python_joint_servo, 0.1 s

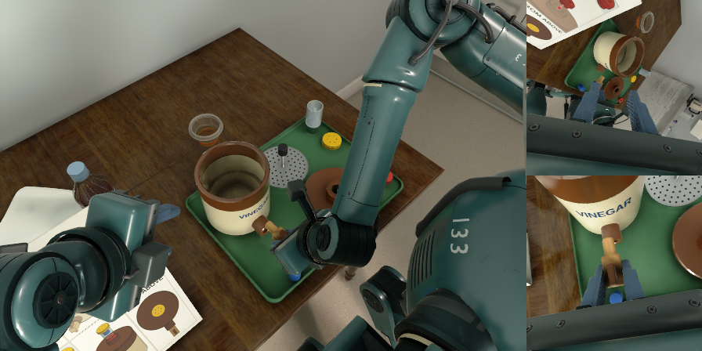R joints 117 -18 -116 113 -105 69 -46, 325 98 80, 53 0 -85, 1 -100 0, 23. L joints 124 91 -94 125 122 -76 -110, 359 273 303, 34 -55 -76, 38 -66 65, 40. Torso joints 298. Base. Camera 123 305 707, 44 -36 -82, -65 -76 -2
right.servo_j([2.046, -0.321, -2.030, 1.966, -1.829, 1.206, -0.802])
right.gripper.move(0.023)
left.servo_j([2.160, 1.584, -1.636, 2.179, 2.121, -1.334, -1.923])
left.gripper.move(0.040)
torso.move(0.298)
base.move(0.000, 0.000, 0.000)

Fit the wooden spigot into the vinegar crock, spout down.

right.servo_j([1.895, -0.309, -2.064, 1.946, -1.952, 1.273, -0.782])
right.gripper.move(0.001)
